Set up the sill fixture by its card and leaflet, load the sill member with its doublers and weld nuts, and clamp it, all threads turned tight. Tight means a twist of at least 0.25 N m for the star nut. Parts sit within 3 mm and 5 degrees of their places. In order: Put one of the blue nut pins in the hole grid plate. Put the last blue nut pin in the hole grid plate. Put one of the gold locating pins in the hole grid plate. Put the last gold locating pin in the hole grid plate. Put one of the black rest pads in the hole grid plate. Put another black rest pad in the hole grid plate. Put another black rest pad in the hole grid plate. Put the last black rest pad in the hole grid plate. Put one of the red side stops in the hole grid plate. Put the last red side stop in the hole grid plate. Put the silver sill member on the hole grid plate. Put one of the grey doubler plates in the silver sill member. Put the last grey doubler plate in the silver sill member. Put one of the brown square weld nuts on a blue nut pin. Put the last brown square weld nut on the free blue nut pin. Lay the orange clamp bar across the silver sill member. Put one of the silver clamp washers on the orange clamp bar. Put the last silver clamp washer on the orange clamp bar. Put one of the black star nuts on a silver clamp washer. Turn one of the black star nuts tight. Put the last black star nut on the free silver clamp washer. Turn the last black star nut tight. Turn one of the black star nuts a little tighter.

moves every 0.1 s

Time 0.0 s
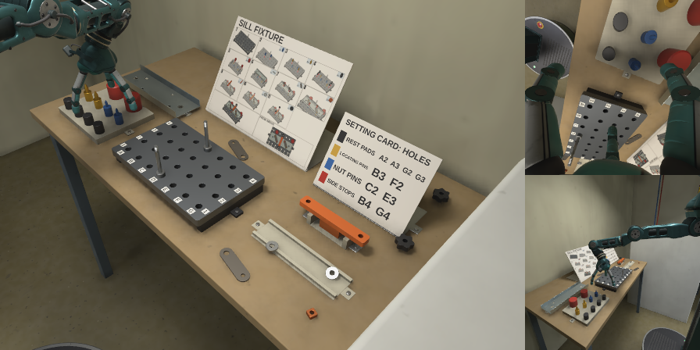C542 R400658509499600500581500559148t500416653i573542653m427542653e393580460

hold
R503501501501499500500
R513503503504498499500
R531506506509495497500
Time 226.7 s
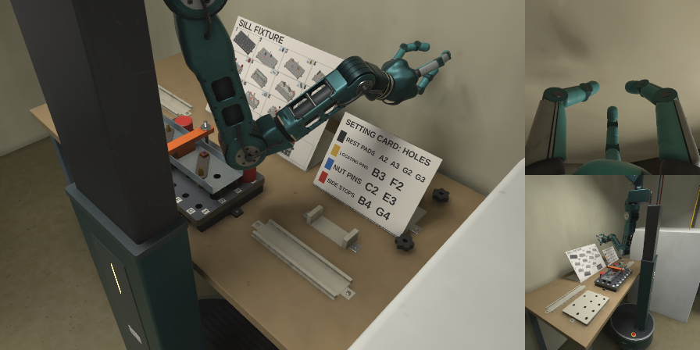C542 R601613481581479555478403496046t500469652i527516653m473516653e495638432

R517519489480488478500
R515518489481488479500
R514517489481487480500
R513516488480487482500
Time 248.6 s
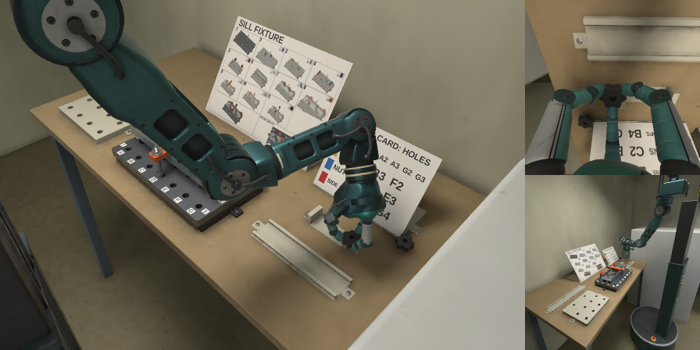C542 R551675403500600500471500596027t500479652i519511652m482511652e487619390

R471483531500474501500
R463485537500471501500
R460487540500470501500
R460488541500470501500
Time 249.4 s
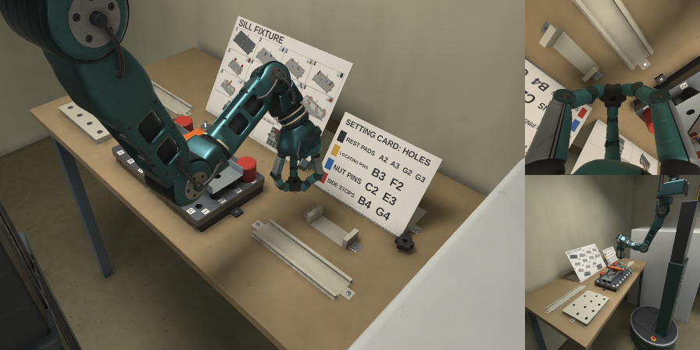C542 R521664434498600498409499542027t500479652i519511652m482511652e467625393

R460488539501470501500
R459487539501470501500
R460487539501471501500
R460487539501471501500
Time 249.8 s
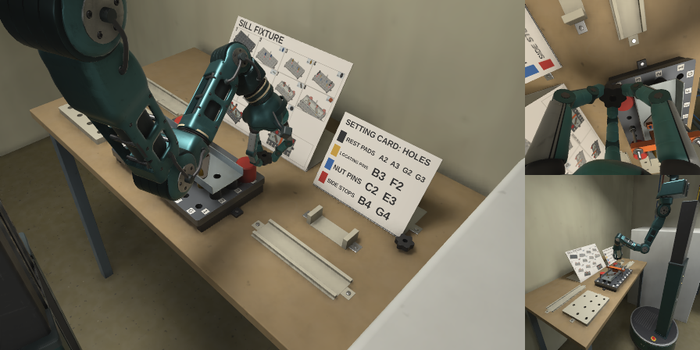C542 R504658451499600498400499500027t500479652i519511652m482511652e461625396

R459488538501470501500
R459488538501470501500
R459487538501470500500
R459488538502470500500
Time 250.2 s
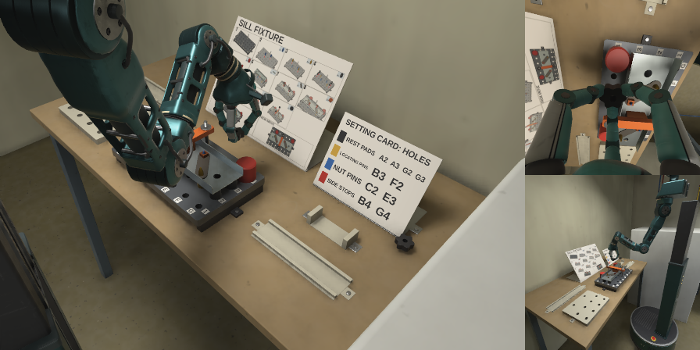C542 R486653467500600498410499457027t500479652i519511652m482511652e457623402

R458490537502470501500
R461493534501470501500
R470500527501474500500
R480506518501480500500
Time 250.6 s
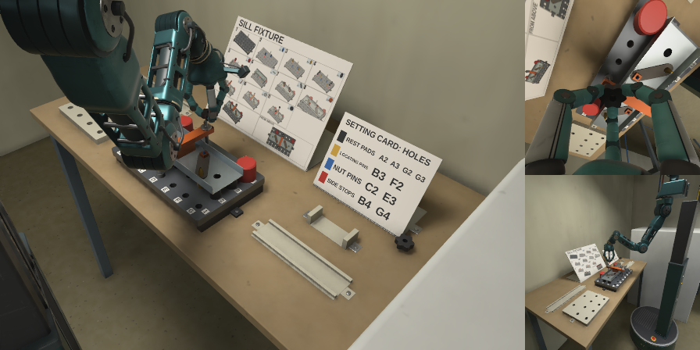C542 R471650481500600500435500424027t500479652i519511652m482511652e453621409

R491506508
R498502502501497501500t500515493i482490491m518488490
Ri482490491m518488490
Ri482490491m518488490
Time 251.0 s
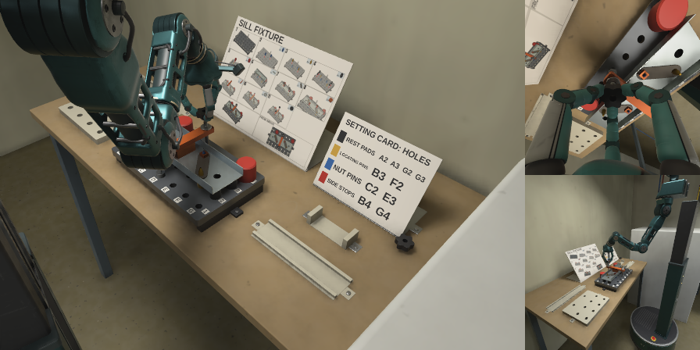C542 R468651483500600500442500418027t500479652i519511652m482511652e453621409

Ri482490491m518488490
Ri482490491m518488490
R500502500i482490491m518488490
R500504500i482490491m518488490
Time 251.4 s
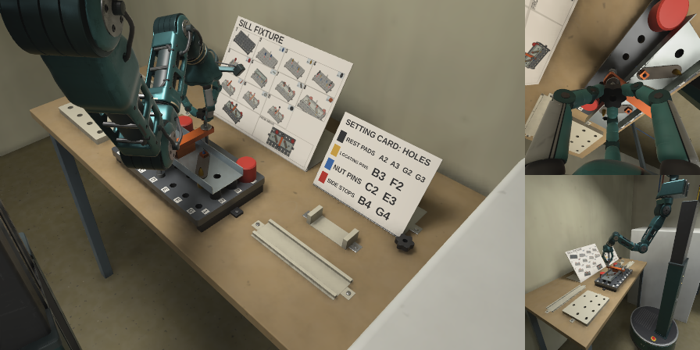C542 R468652483499600501442500418027t500479652i519511652m482511652e453621408

R500505500i482490491m518488490
R500505500i482490491m518488490
R500505500i482491491m518488490
R500505500m518488490
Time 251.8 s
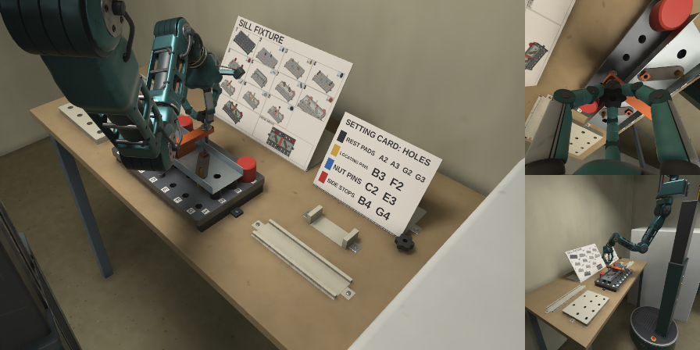C542 R468654483499600500442500418027t500479652i519511652m482511652e453621408

R500505500m518488490
R500505499m518488490
R500505499m518488490
R500505500i482491491m518488490
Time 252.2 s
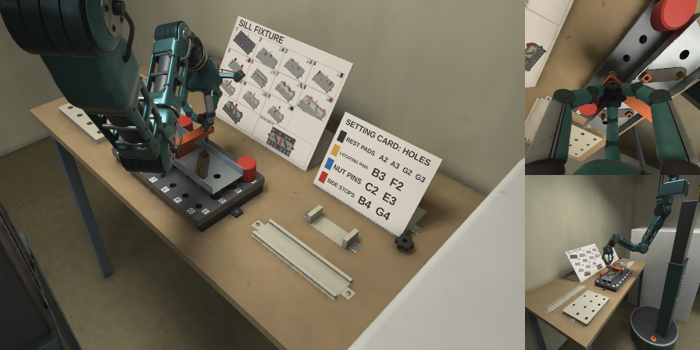C542 R468655483500600501442500419027t500479652i519511652m482511652e453621407

R500504500i482491491m518488490
R500500500m518488490
Ri482491491m518488490
Ri482491491m518488490
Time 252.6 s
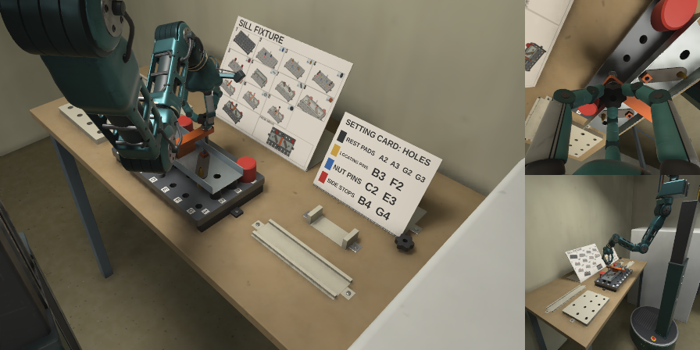C542 R468655483499600500442500419027t500479652i520511652m482511652e453621407

Ri482491491m518488490
Ri482491491m518488490
Ri482491491m518488490
R500500500499504499500i482491491m518488490
R500500500499522500500i482491491m518488490
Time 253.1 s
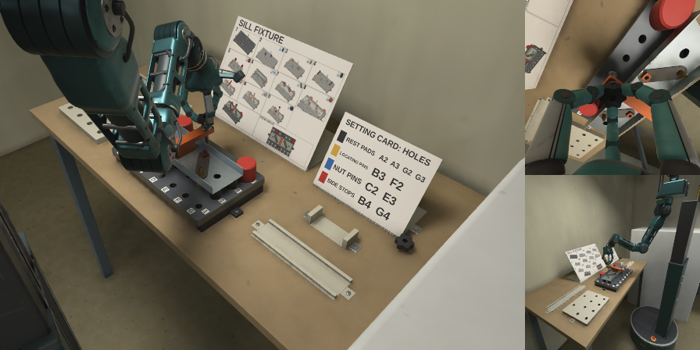C542 R468655483500600500438500422027t500479652i519511652m482511652e452621407

R500501500500542500500i482491491m518487490
R499500500500553500500i482491491m518488490
R499500500500552499500t500511495i486493493m514490492
R499500500500534499500t500504498i495498498m505497498
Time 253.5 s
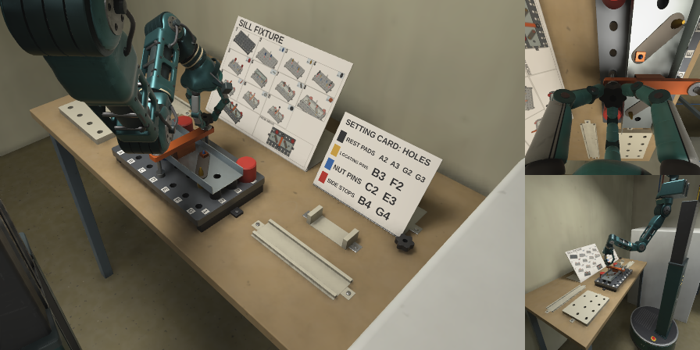C542 R468656483500600500402500480027t500478652i520511652m482511652e450617415

Rt500499500i501500500m499500500
R500500500500502500500t500499500m499501500
Rt500499500i501501500m498501500
Rt500498500i502501500m498501500
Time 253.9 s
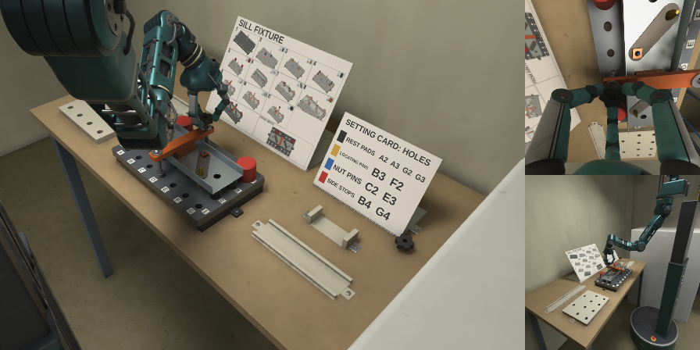C542 R468655483500600500401500485032t500476653i521512652m480512652e450616417

Rt500495500i505503500m495503500
Rt500488500i510506500m490506500
Rm490506500
Rm493504500
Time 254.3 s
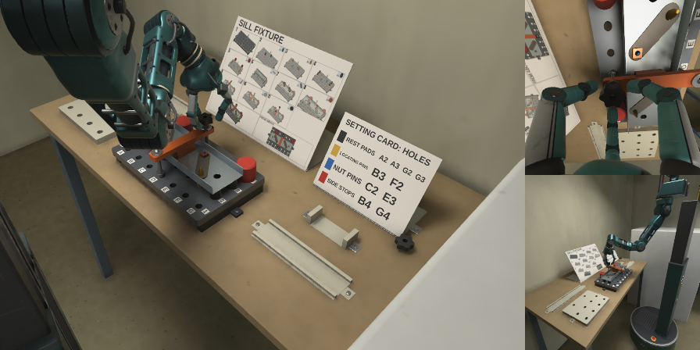C542 R468655483500600500401500485053t500465653i530517652m471517653e450616417

hold
hold
R498500499
R493499498
R487499495
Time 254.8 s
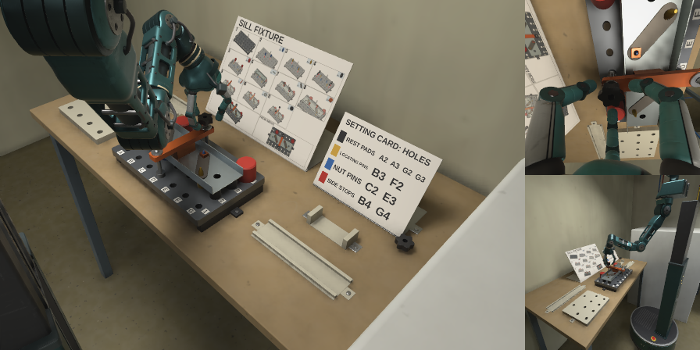C542 R468655483500600500401500485056t500464653i532518652m469518653e449616417

R489499487500498500500
R492500479500497500500
R487501480499496501500
R479501488499496501500t500504499
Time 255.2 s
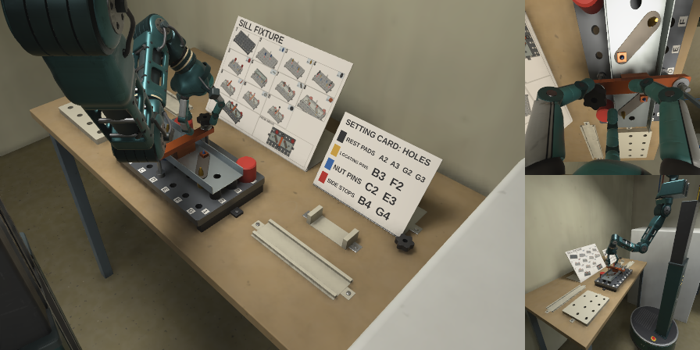C542 R463655477500600500402500481058t500460653i532518652m469518653e448619411

R477501501500496500500t500505499
R480501512500496500500t500506499
R487500521500495500500
R495500527501494500500
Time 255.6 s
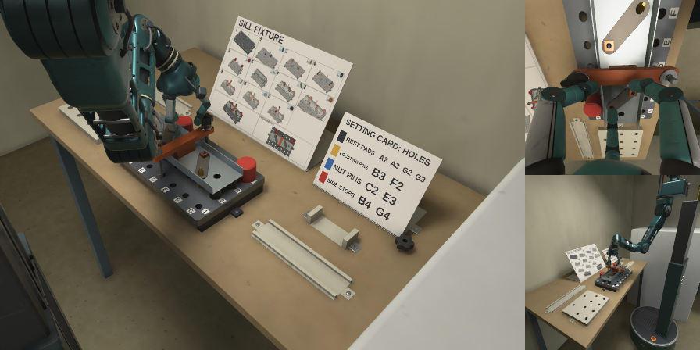C542 R455655478500600500403500476053t500469651i532518652m469518653e445618413

R507501525500495500500
R517501520500495501500t500494501
R524501508501496501500t500493502
R528501495501496500500t500491502
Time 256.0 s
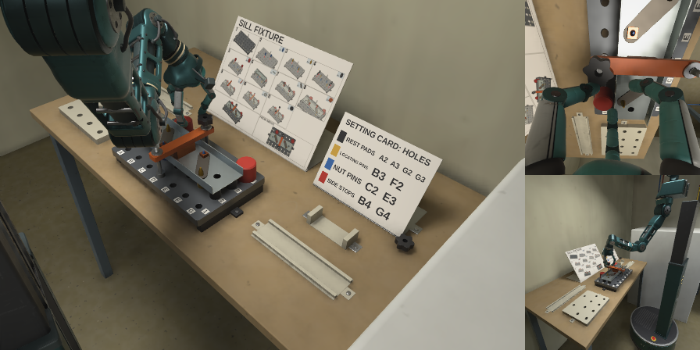C542 R459655486500600500405500470053t500469651i532518652m469518653e446616417

R523501482500496500500t500492502
R514501473499496500500t500494501
R501501471500496500500
R489501475500496500500t500501500
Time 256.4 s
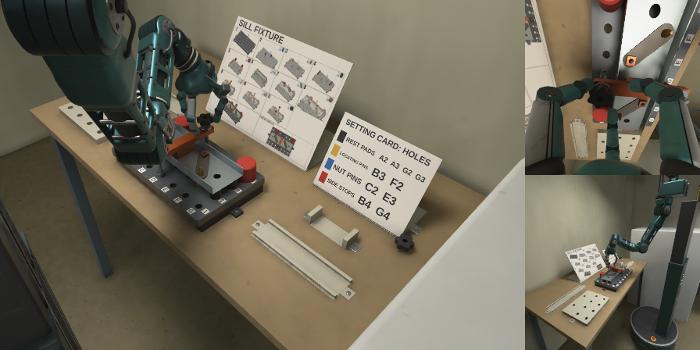C542 R466655477500600500407500464059t500460653i532518652m469518653e449620409

R481500488500496500500t500503499
R478501500500496500500t500504499
R480501510500496500500t500506499
R484500519500495500500t500506499
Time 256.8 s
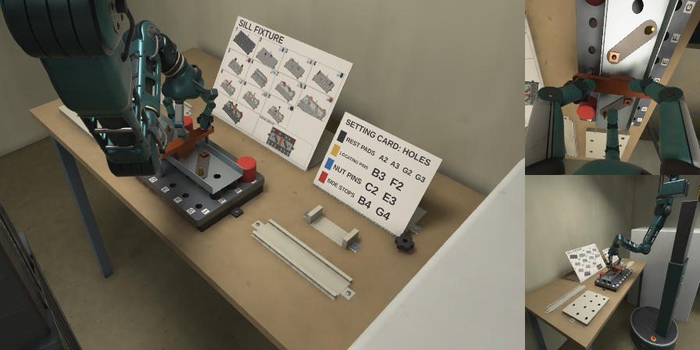C542 R458655474500600499408500460056t500464652i532518652m469518653e446622406

R491500527501495500500
R500501528500495500500t500497501
R513502522500495500500t500494502
R524501513500495501500t500492502
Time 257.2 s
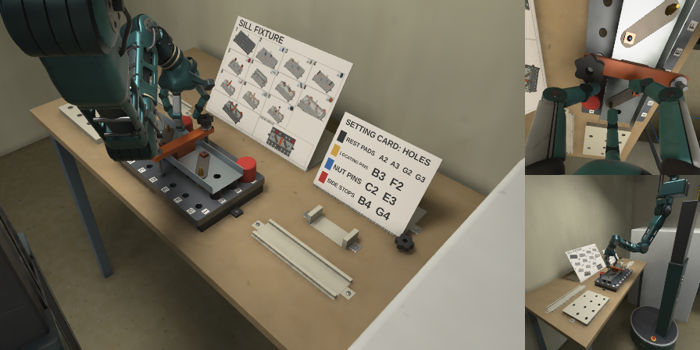C542 R456655483500600500412500453052t500470651i532518652m469518653e446618413

R529501499501496500500t500491502
R527501487501496500500t500492502
R518501477500496500500t500494501
R506500473499497500500
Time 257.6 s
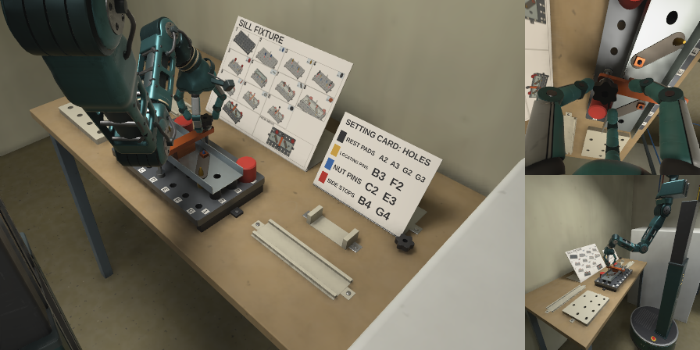C542 R466655480500600500415500448059t500459654i532518652m469518653e450621408

R492501476500497500500t500502500
R483501484500496500500t500503499
R479501494499496500500t500505499
R478501505500496500500t500507499
